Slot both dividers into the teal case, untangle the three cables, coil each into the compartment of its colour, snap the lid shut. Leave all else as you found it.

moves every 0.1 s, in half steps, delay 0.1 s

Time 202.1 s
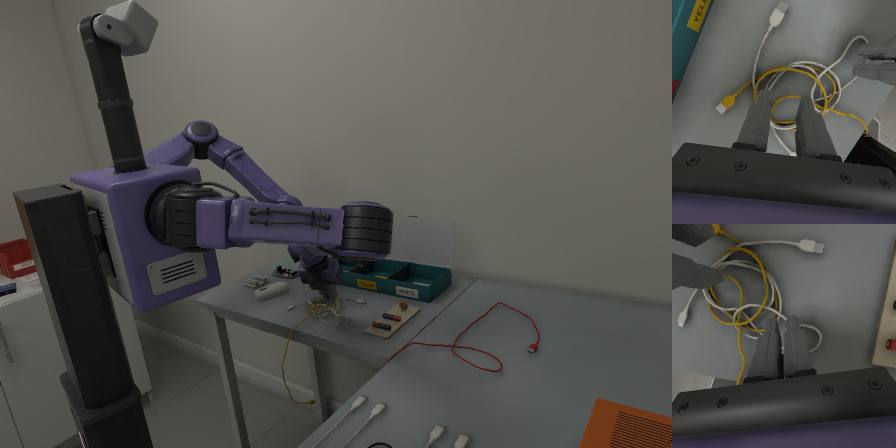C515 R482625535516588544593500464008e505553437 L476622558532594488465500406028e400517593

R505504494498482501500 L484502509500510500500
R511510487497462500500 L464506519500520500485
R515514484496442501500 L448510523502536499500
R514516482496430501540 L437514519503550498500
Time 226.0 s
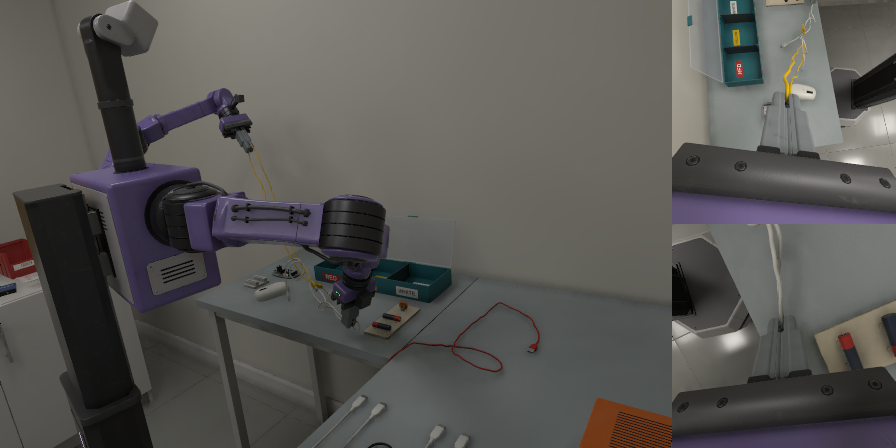C515 R492632509478593530580500560003e499545416 L427531631543574448419506442003e342512607

hold
R500500500
hold
hold
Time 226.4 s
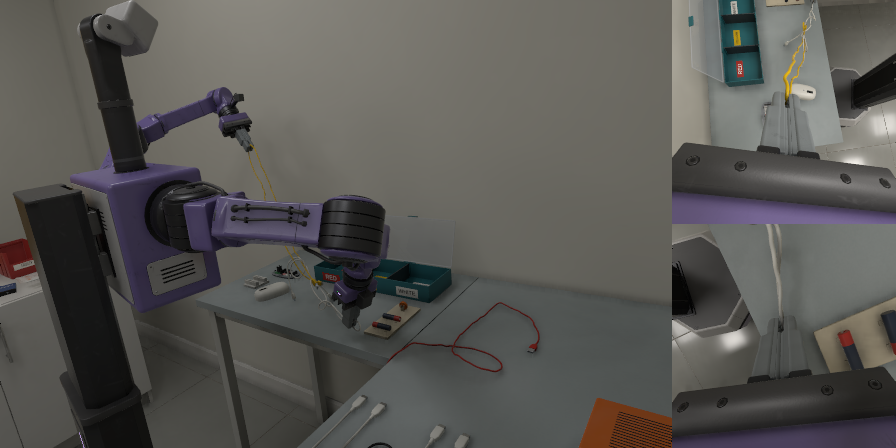C515 R492632509478593530580500560003e499545416 L427531631543574448419506442003e342512607

hold
hold
hold
hold
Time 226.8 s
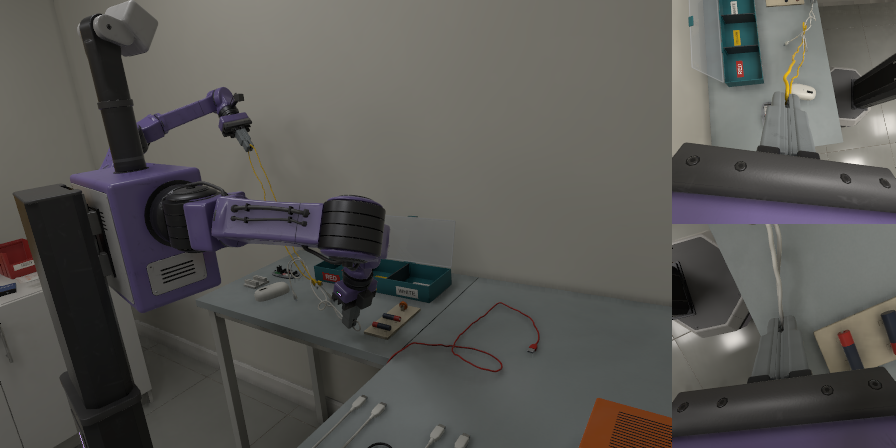C515 R492632509478593530580500560003e499545416 L427531631543574448419506442003e342512607

hold
R494502509 L506480488500496497500
R486504518 L512458476499494496500
R478506528 L519432461500488493500e486480488
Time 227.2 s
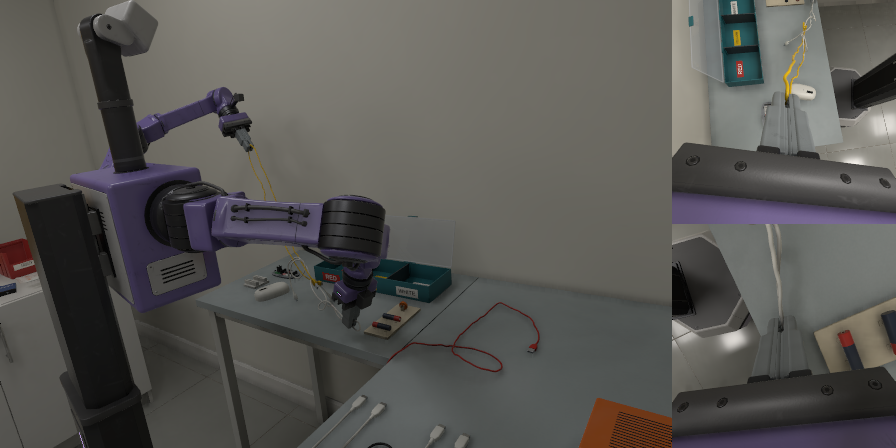C515 R492632509478593530580500560003e499545416 L427530631543574448419506442003e342512607

R475506530 L525416452500486490500
R476506532 L527404446499482488500
R475506533 L529398442498482487500
R476506532 L531396440498482487500
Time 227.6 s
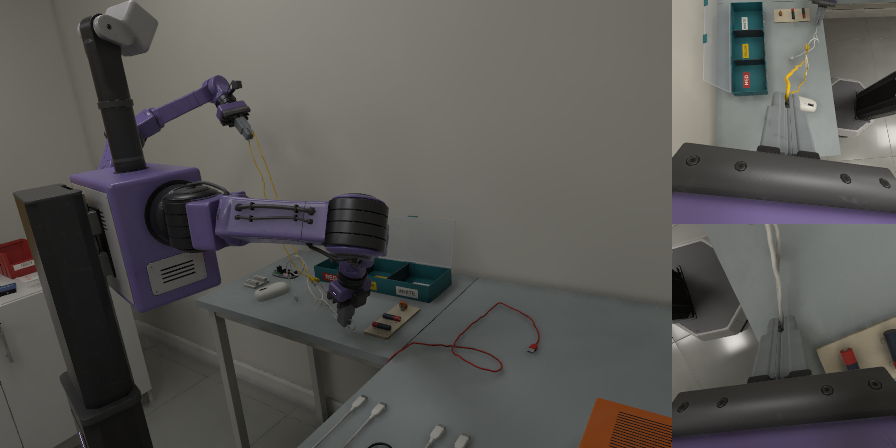C515 R489633513478593530580500560003e501546421 L431519624549572452424510436003e340509605

R476506532e508514529 L531396440498482487500
R482504523e505512521 L531398440498482487500
Re503508510 L529396442498482487500
L529396442498482487500
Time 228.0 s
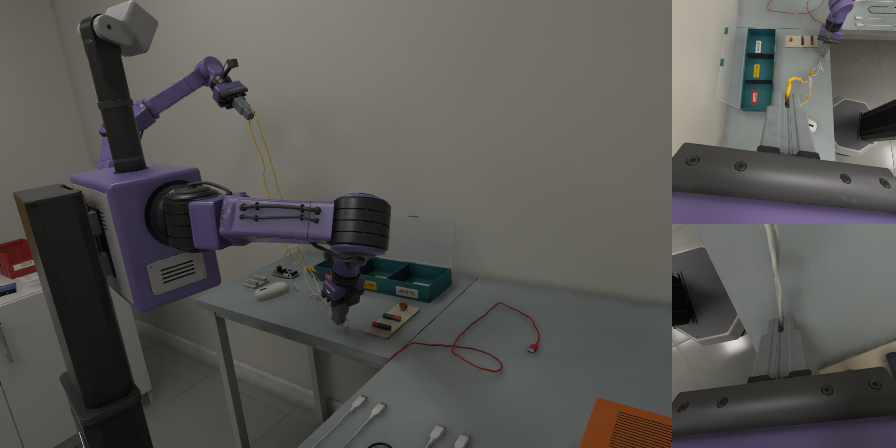C515 R485634518478593530580500560003e503547426 L436503615559568456431514429003e339505602

R498500501 L529398442499482486500
L527408448499484488500
L523422456500486490500
L514446472
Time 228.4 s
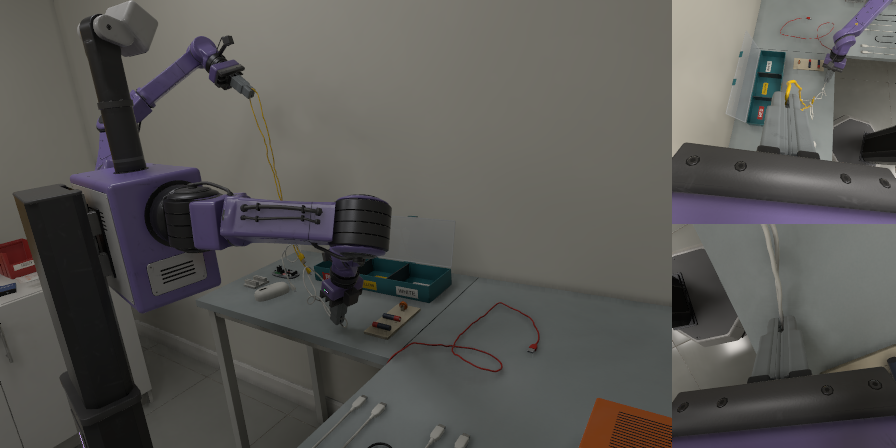C515 R485634519478593530580500560003e503548426 L440487606567564462439518423003e340500599

L508470484
hold
hold
L500500500499500498500
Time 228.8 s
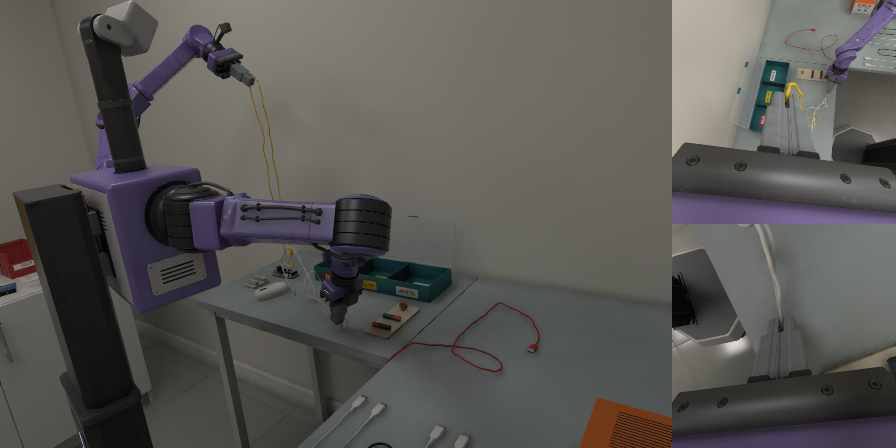C515 R485634519478593530580500560003e503548426 L442481603570562465443519420003e341497598

hold
hold
hold
hold
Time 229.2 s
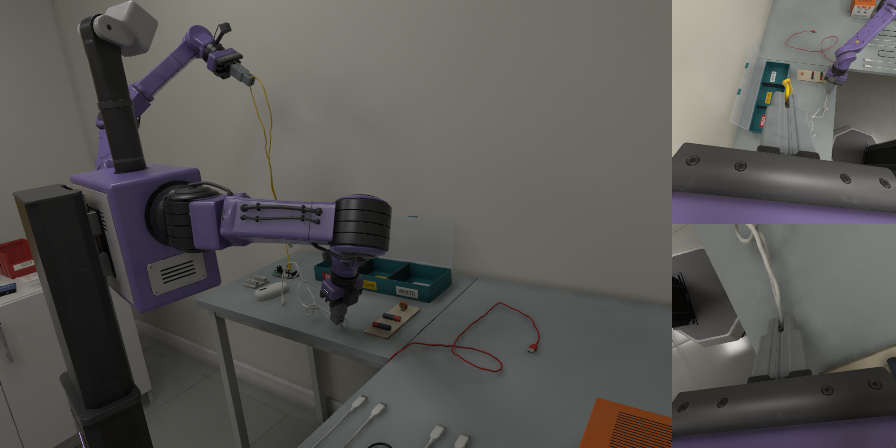C515 R485634519478593530580500560003e503548426 L442481603570561464443519420003e341497598

hold
hold
hold
hold
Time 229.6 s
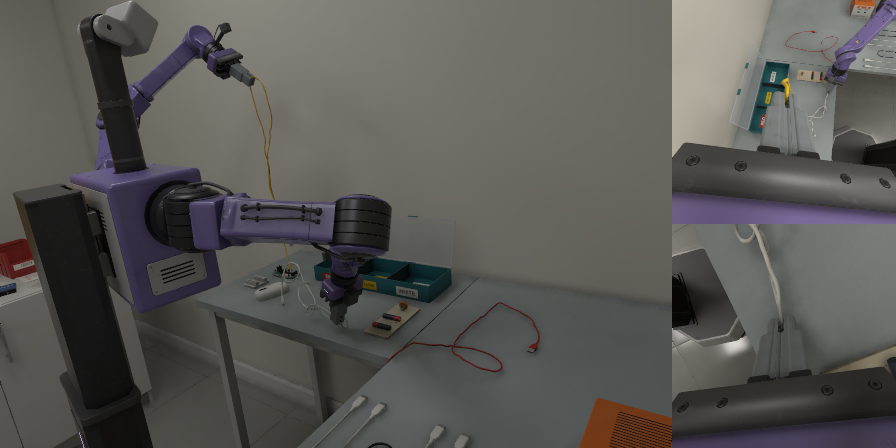C515 R485634519478593530580500560003e503548426 L442481603570561464443519420003e341497598

hold
hold
hold
hold
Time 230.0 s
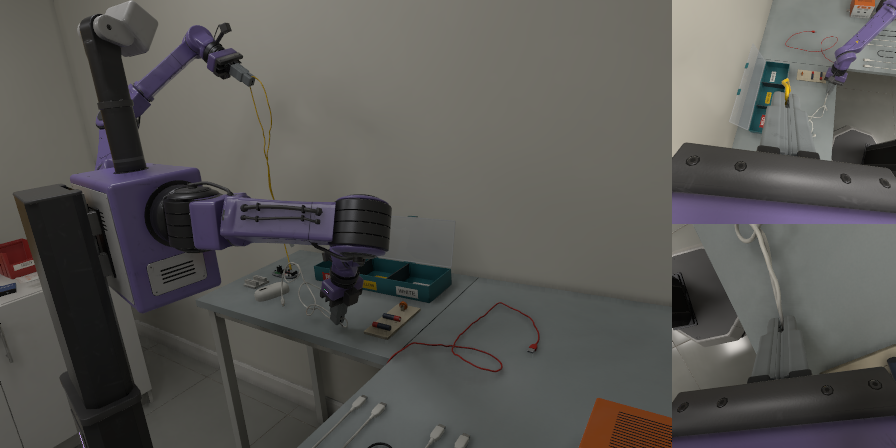C515 R485634519478593530580500560003e503548426 L442481603570561464443519420003e341497598

hold
hold
hold
hold
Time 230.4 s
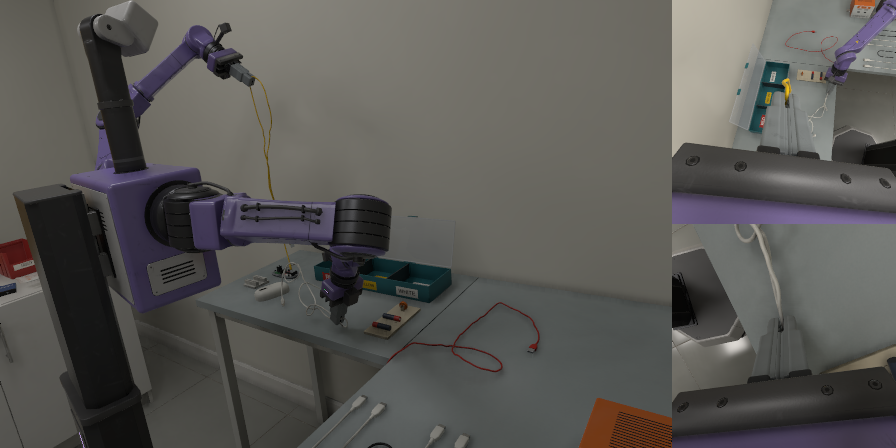C515 R485634519478593530580500560003e503548426 L442481603570561464443519420003e341497598

hold
hold
hold
hold
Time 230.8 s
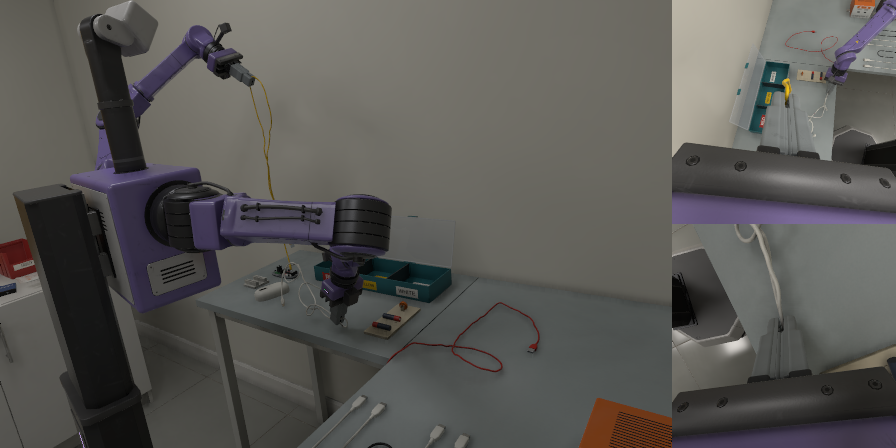C515 R485634519478593530580500560003e503548426 L442481603570561464443519420003e341497598

hold
hold
R506498491 L496480501
R511496482 L494462502500498497500
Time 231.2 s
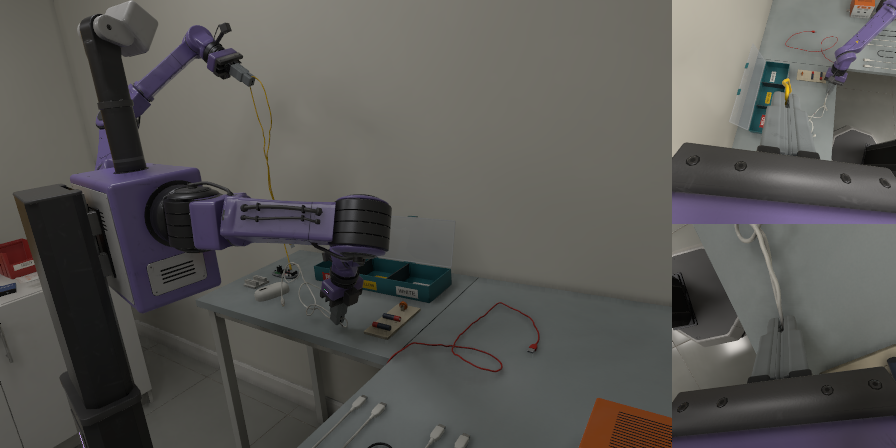C515 R485634519478593530580500560003e503548426 L442481603570561464443519420003e341497598

R518494474 L491444504502498496500
R519492471 L490434503501498494500
R520492470 L491432504503498493500
R519494471 L491438504
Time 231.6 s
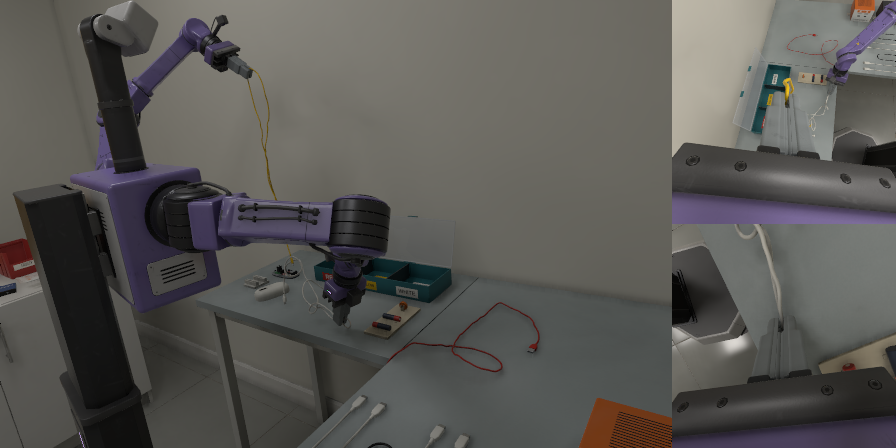C515 R487633516478593530580500560003e502547423 L441474603572560465444520420003e343495596

R515496479 L494456505502498496500
L496474501500498497500
hold
hold
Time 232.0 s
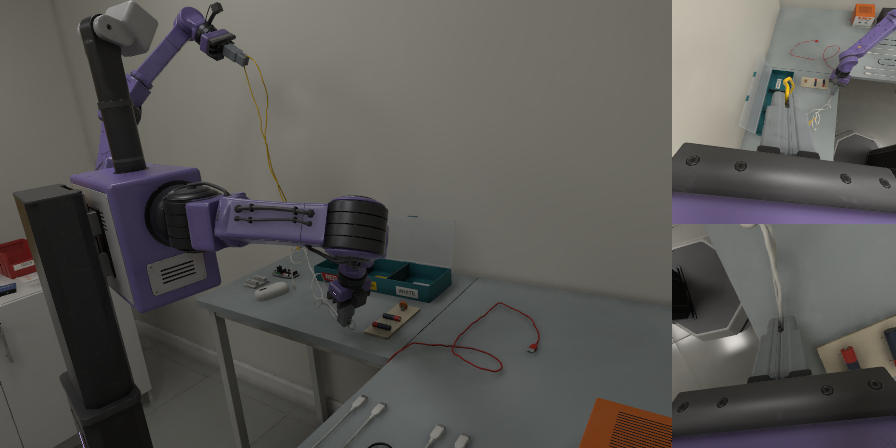C515 R489632512478593530580500560003e501546419 L440466604573559466445522420003e346492594

hold
hold
L500500500
hold
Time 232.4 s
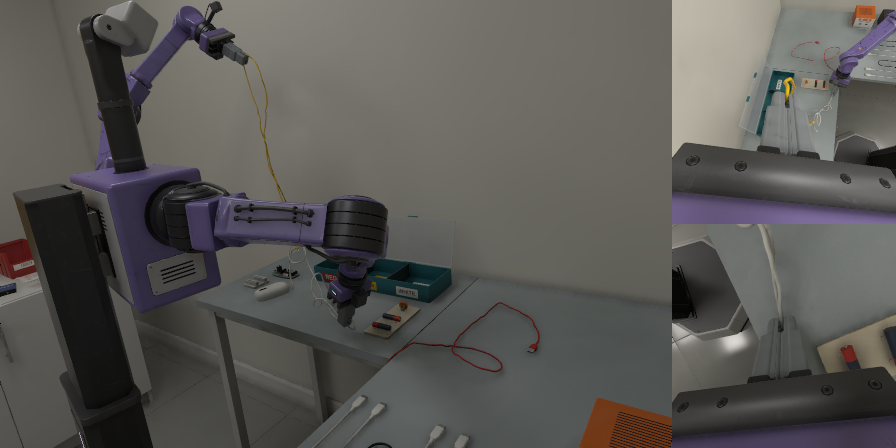C515 R489632512478593530580500560003e501546419 L440466604574559466445522419003e346491594

hold
hold
hold
hold
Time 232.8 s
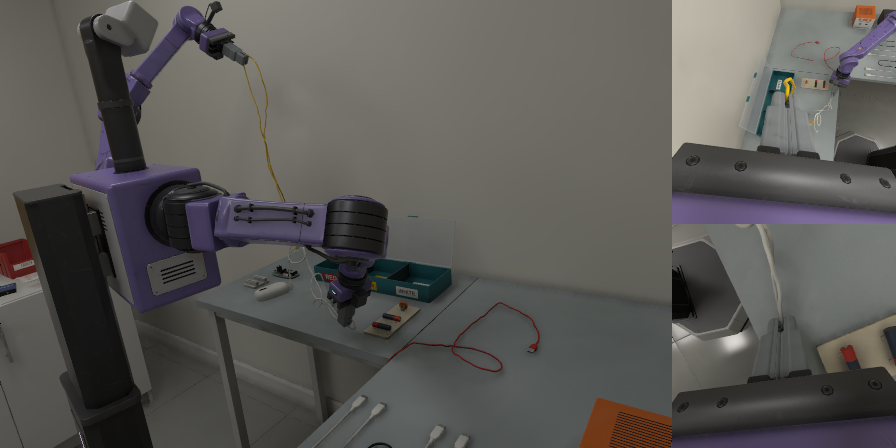C515 R489632512478593530580500560003e501546419 L440466604574559466445522419003e346491594

hold
hold
L498498501
R502500496 L495496504
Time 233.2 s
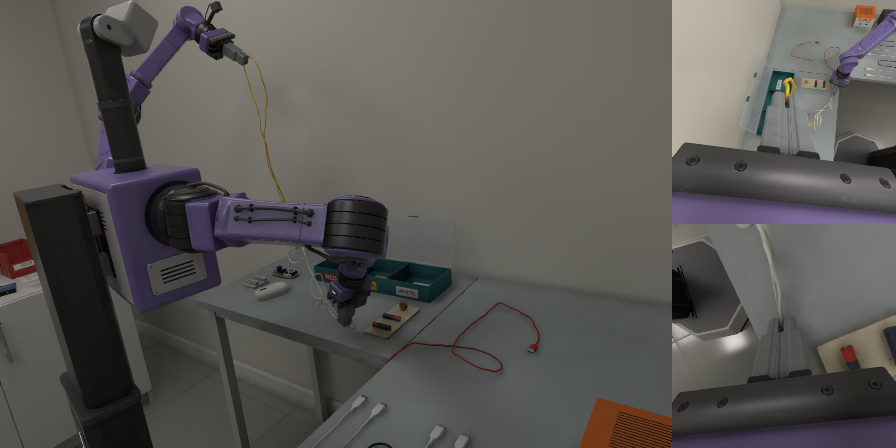C515 R489632512478593530580500560003e501546419 L440466604574559466445522419003e346492594

R504500492 L493494507
R507498490 L491492509
R508498487 L489492508
R509498489 L489492508
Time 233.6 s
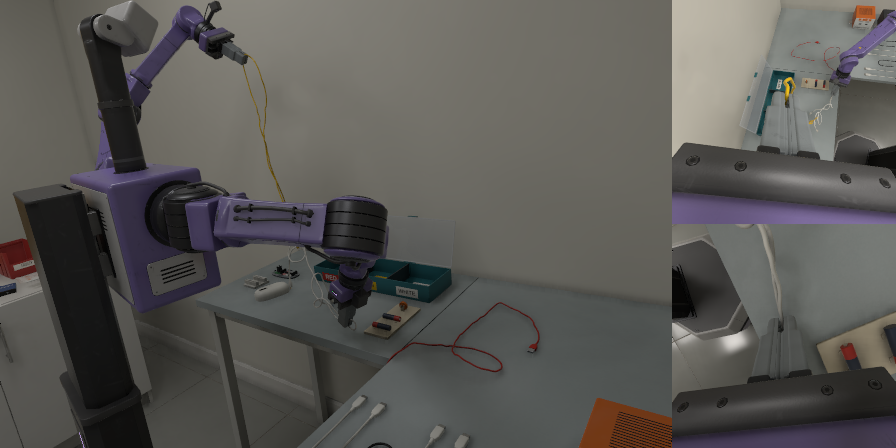C515 R490632511478593530580500560003e500546418 L439465605574559466445522419003e346491593

R509500489 L490492510497500500500
R509500489 L490492510
R509500489 L490492510
R509500489 L490492510
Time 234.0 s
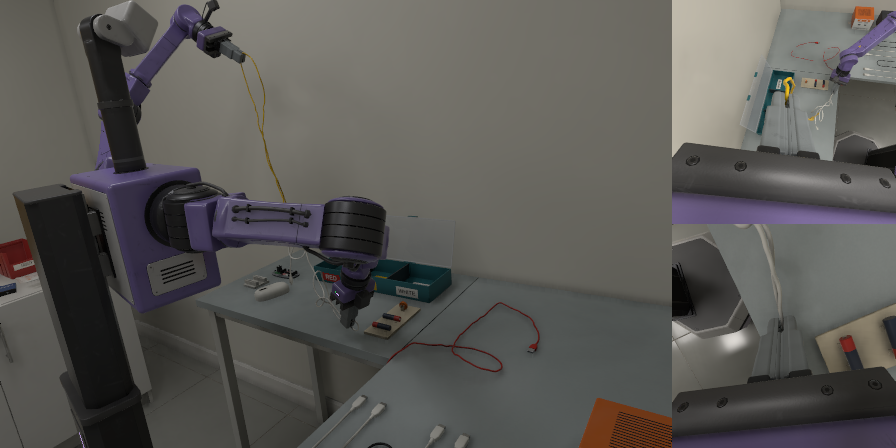C515 R491632509478593530580500560003e500546417 L437464606574558466445522419003e346491593

R509500489 L490492510
R509500489 L490492510499502498500
R507500490 L491492509
R507498490 L490492510
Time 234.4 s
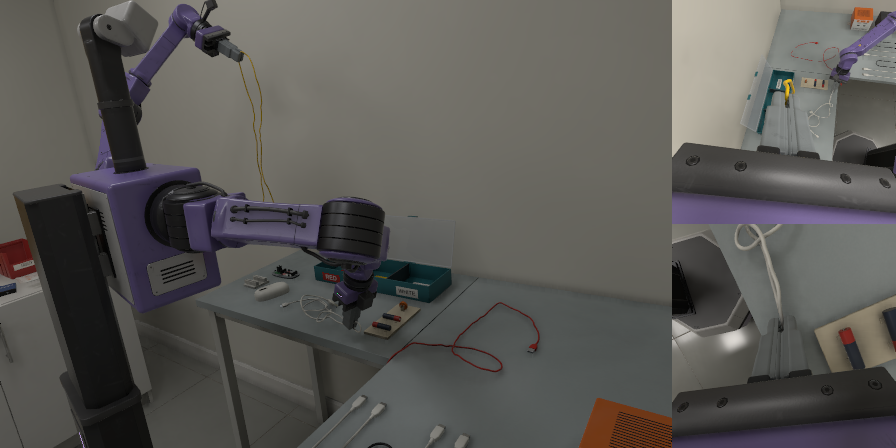C515 R493632508478593530580500560003e499546415 L436463608574558465445522419003e347491593

R507498490 L490492510
R507498490 L490492510
R507500490 L489492508
R507500490 L490492510
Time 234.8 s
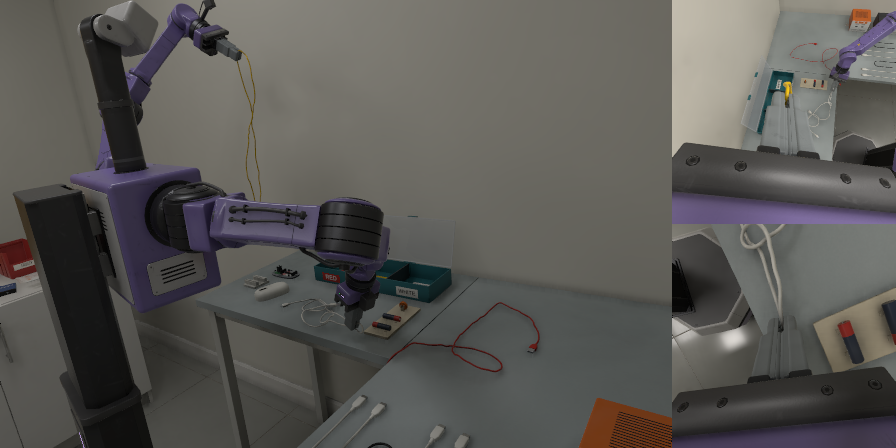C515 R494632506478593530580500560003e498546414 L434462609574557465445521419003e348490593

R509500489 L490490510
R507500490 L490492510497500500500
R507500490 L491492509
R507498490 L490492507
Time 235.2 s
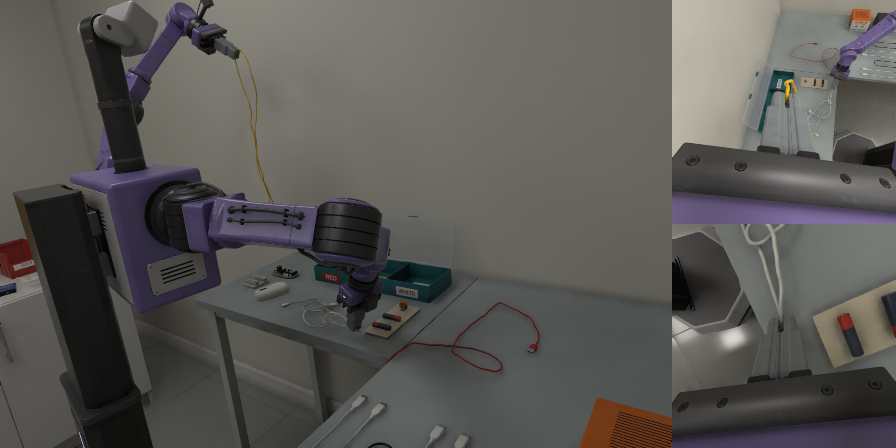C515 R495632504478593530580500560003e497546412 L433460611574557465445521419003e349490592

R509498489 L490490510
R509498489 L490492510
R509500489 L490492510
R509500489 L490492510
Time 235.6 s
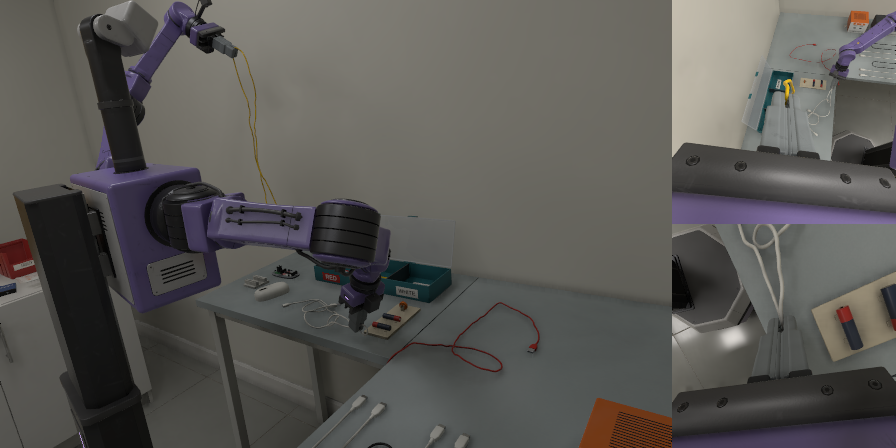C515 R496632503478593530580500560003e497545411 L431459612574557464445521419003e350489592

R509500489 L490492510499502498500
R509500489 L490492510
R509498489 L490492510
R509498489 L490492510
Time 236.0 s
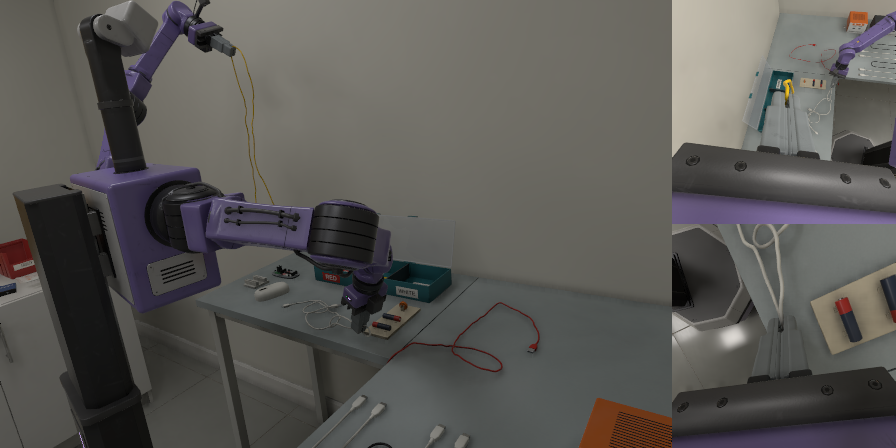C515 R498632501478593530580500560003e496545410 L430458614574556463444521420003e352489592

R509498489 L490492507
R506500491 L492492506
L495496504498500501500
hold
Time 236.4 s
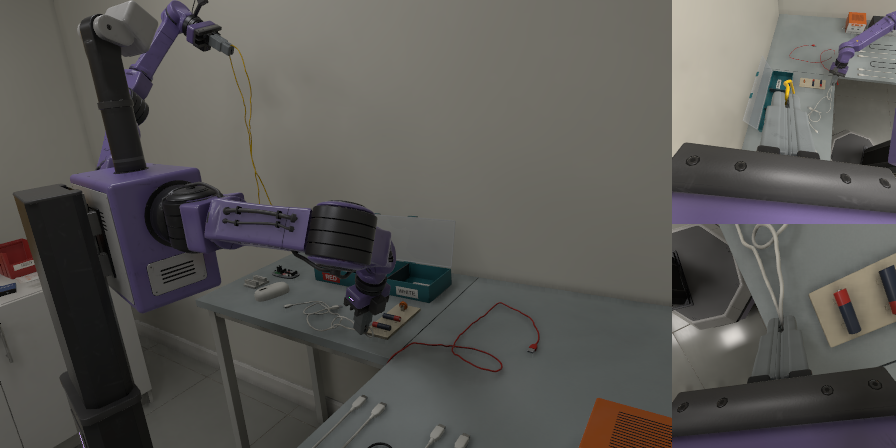C515 R499632499478593530580500560003e495545408 L428457615574556463444520420003e353488591

L500500500
hold
hold
hold
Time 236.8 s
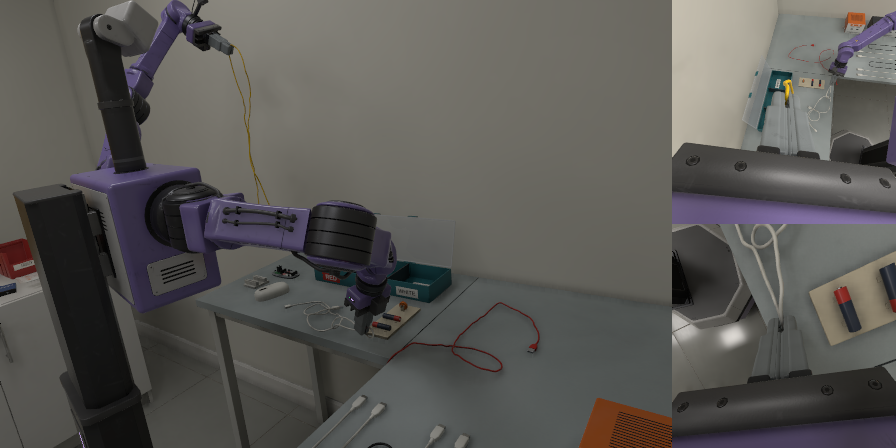C515 R499632499478593530580500560003e495545408 L428456615574556462444520420003e354488591

hold
hold
hold
hold
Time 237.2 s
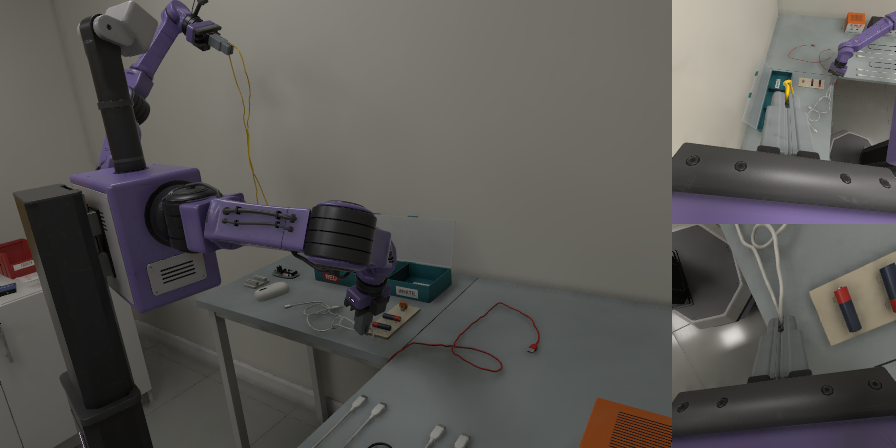C515 R499632499478593530580500560003e495545408 L428456615574556462444520420003e354488591

hold
hold
hold
hold
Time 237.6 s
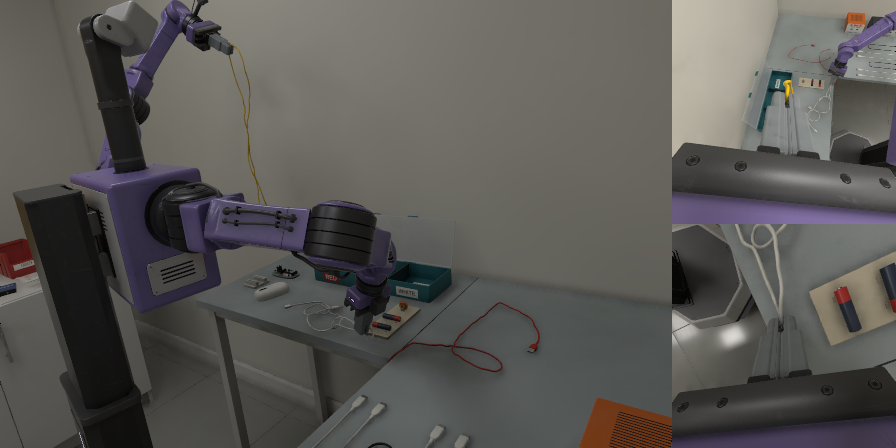C515 R499632499478593530580500560003e495545408 L428456615574556462444520420003e354488591

hold
hold
hold
hold
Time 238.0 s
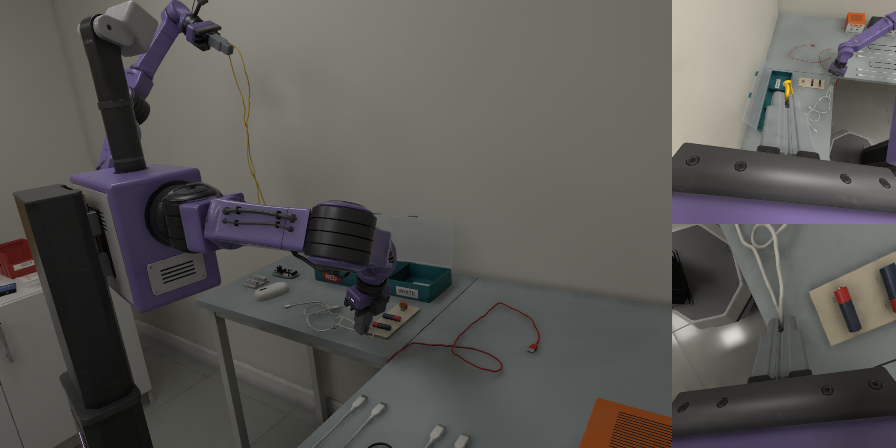C515 R499632499478593530580500560003e495545408 L428456615574556462444520420003e354488591

hold
hold
hold
hold
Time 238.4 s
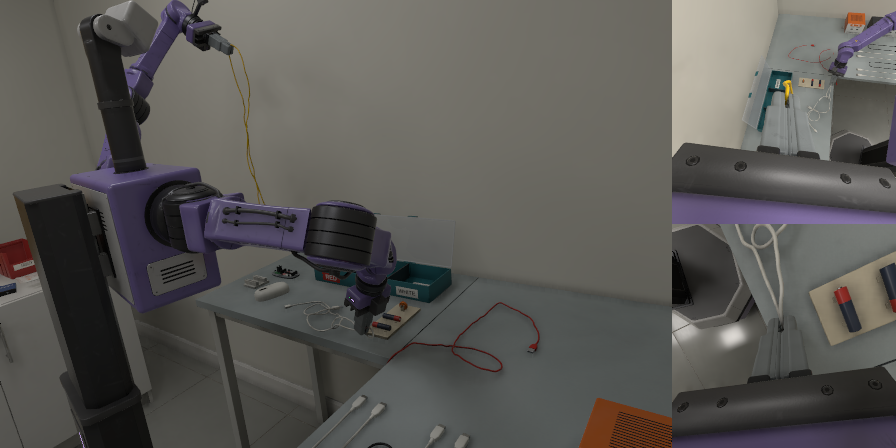C515 R499632499478593530580500560003e495545408 L428456615574556462444520420003e354488591

hold
hold
hold
hold
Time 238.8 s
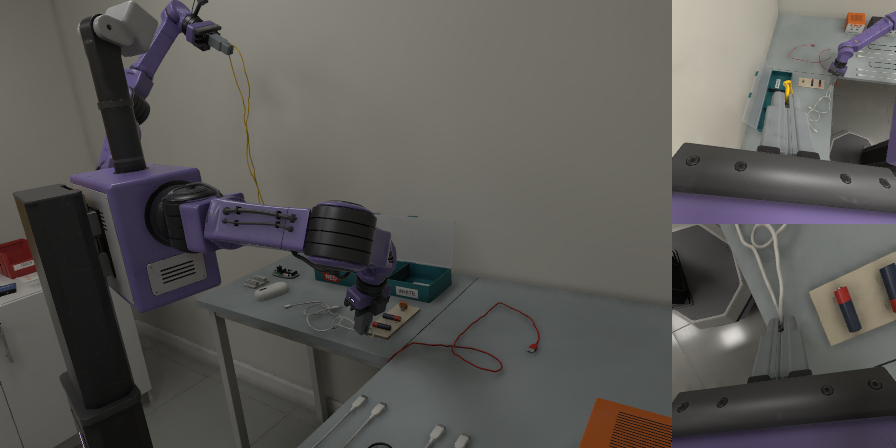C515 R499632499478593530580500560003e495545408 L428456615574556462444520420003e354488591

hold
hold
hold
hold
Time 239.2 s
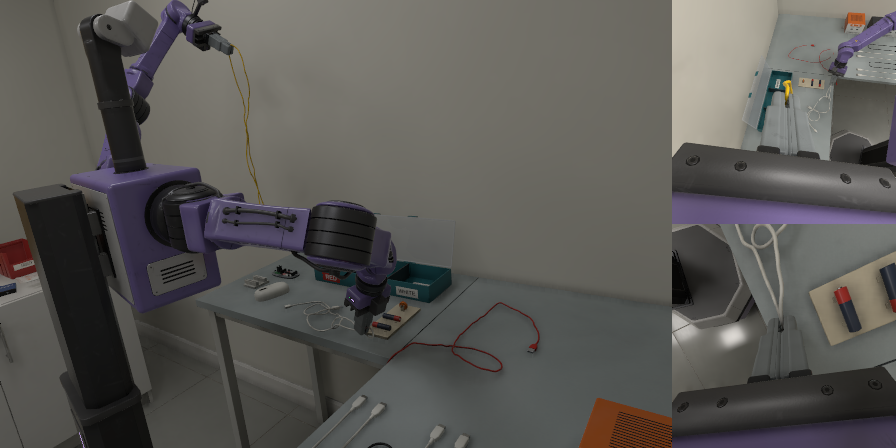C515 R499632499478593530580500560003e495545408 L428456615574556462444520420003e354488591

hold
hold
hold
hold
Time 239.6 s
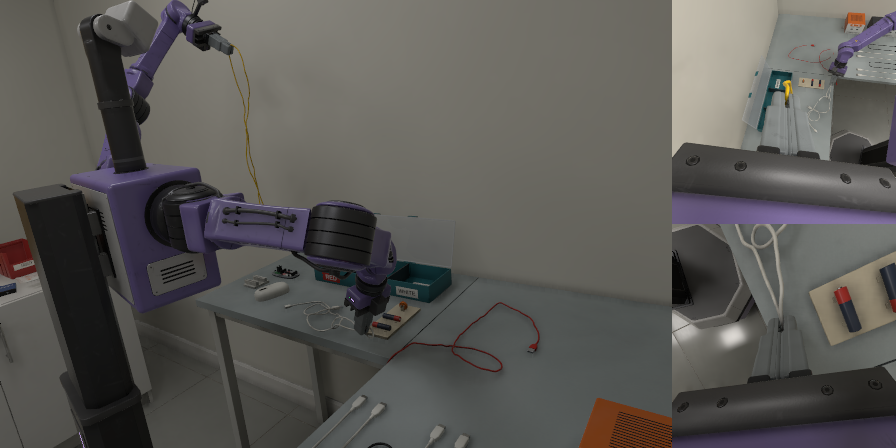C515 R499632499478593530580500560003e495545408 L428456615574556462444520420003e354488591

hold
R492476513502504499500
R482450526502508496500
R472418543504514495500
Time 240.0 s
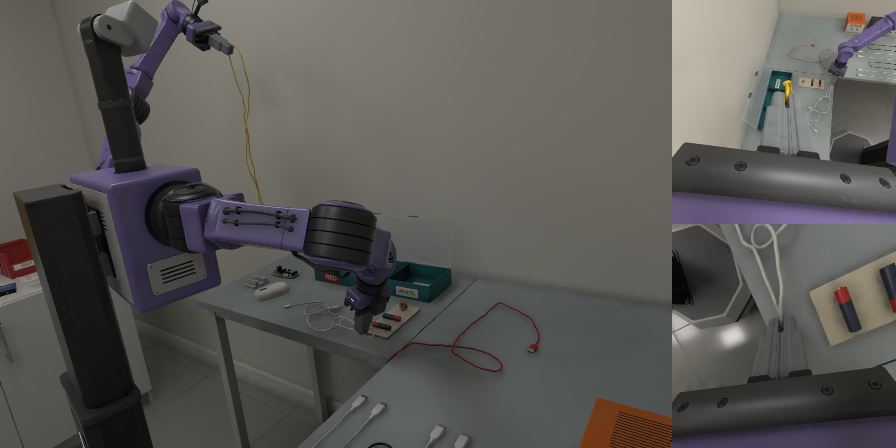C515 R499631499478593530580500560003e495545408 L428456615574556462444520420003e354488591

R463396554504518492500
R459380559504520492500
R457372561504522492500
R462368557504526495500
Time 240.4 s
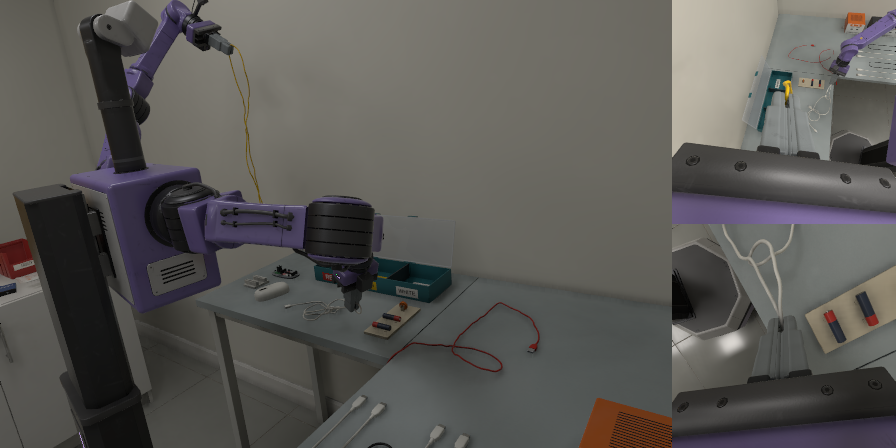C515 R494617507484593533585496553003e495542408 L428456615574556462444520420003e354488591

R467364554505528496500
R471362548503530498500
R474360546503532498500e515462534
R473360544503532498500
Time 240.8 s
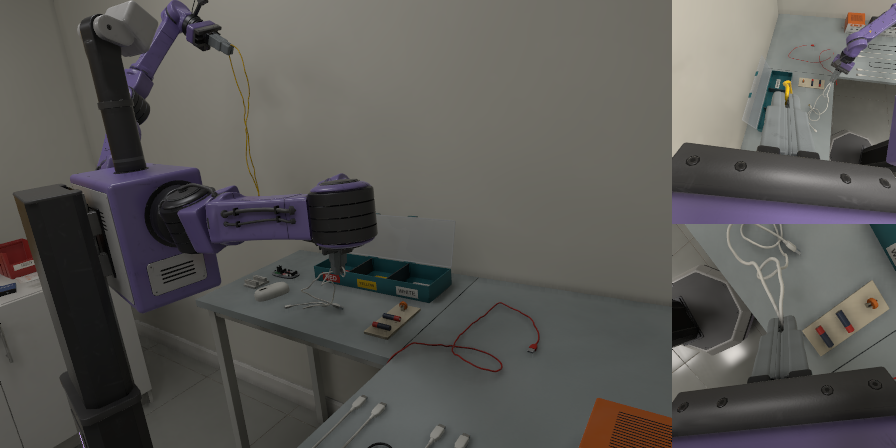C515 R489596515492593537591492540003e497537411 L428456615574556462444520420003e354488591

R475360543503532498500
R476358542503530498500
R478356541503530498500
R480354534504532499500
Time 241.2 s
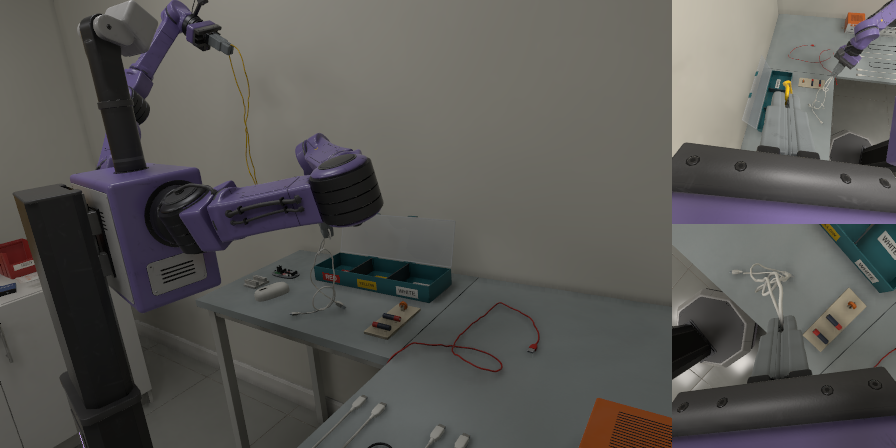C515 R485574522500592539597490524003e499530418 L428456615574556462444520420003e354488591

R486352525504532499500
R492350513506536498500
R500350503508536497500 L499498498
R506350491509538496500
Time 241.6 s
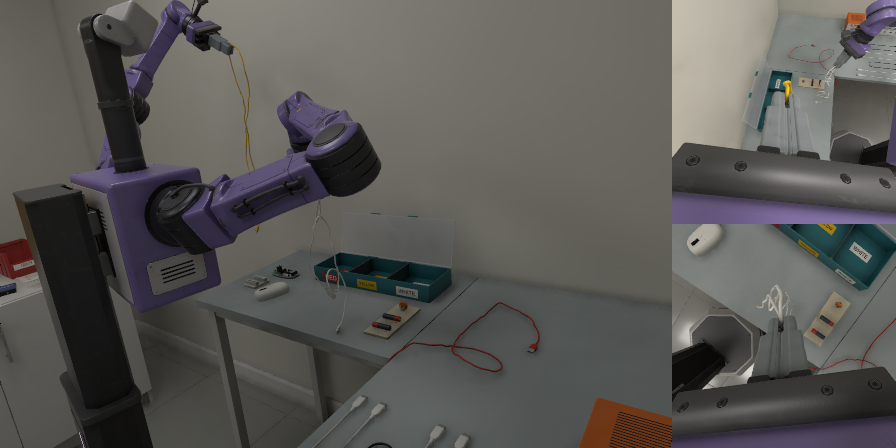C515 R483552527508591540599489506003e499519425 L428456616574556462444520420003e354488591

R513350481509538496500
R518350474509540496500
R520352470509540496500e472446503 L500500497
R524354465509540496500 L503506483500498500500
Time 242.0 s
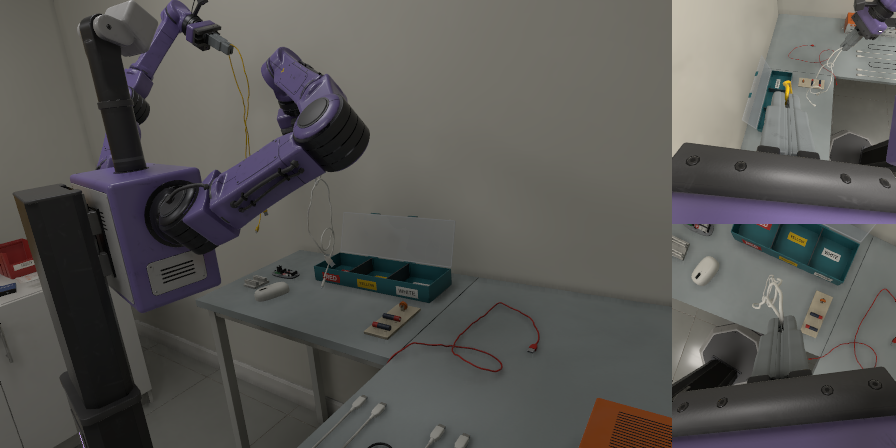C515 R485528525518589542598487485003e495509426 L428456615574556462444520420003e354488591

R530358456511540495500 L504512465500496500500
R540370439511544495500 L508518447501494502500
R551384421510546493500 L509520437501494502500
R564408401508548494500 L508522430501494502500
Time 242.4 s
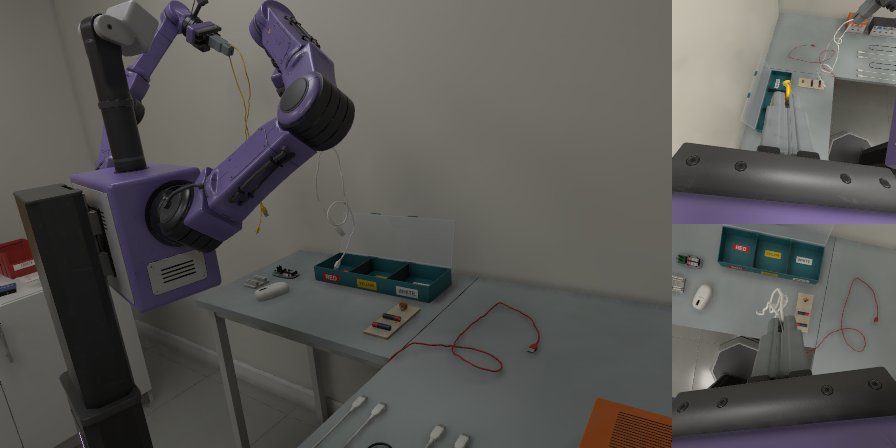C515 R489506519529586541592486463003e490501425 L429458612574557464445519419003e348489592

R578432389505546494500 L512522427501494502500e453528514
R586458381504546495500 L513524429501494502500e464530519
R590476375501544494500 L511524430501494502500e474530519
R592488371501542494500e487534438 L509524431501494502500e479528518
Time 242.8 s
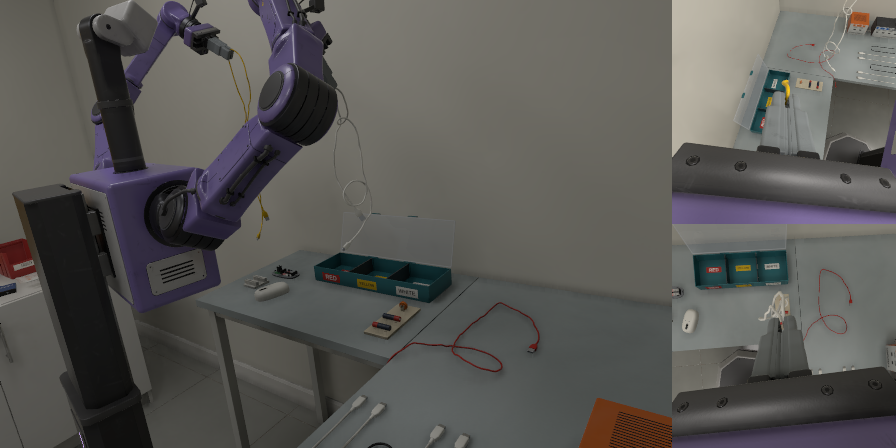C515 R499494503542584536580486441003e485499417 L430461601575558467448520417003e340493594

R591494370501542494500e489540441 L509524431501494502500e486526518
R591496370501542494500e494544448 L509522431502494503500e492524516
R591498370501540494500e493542453 L509524431502492503500e496520515
R592500369499540496500e494542458 L509524431e498518514
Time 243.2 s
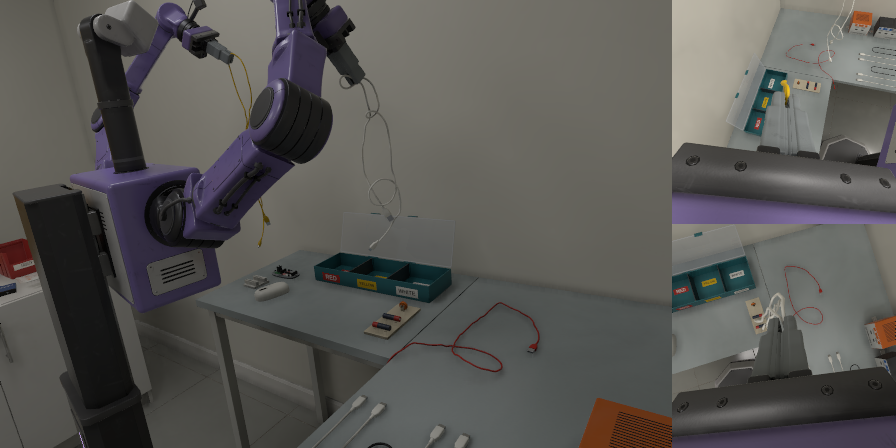C515 R513492483551582527564485425003e483505408 L432465590575559470451520415003e338497597

R592500369499540496500e493538463 L511524433501492502500e497512510
R591500370499542496500e495536469 L509524431501494502500
R591500370501542494500e497532475 L509522431501494502500
R588500369501542494500e500532480 L509524431501494502500
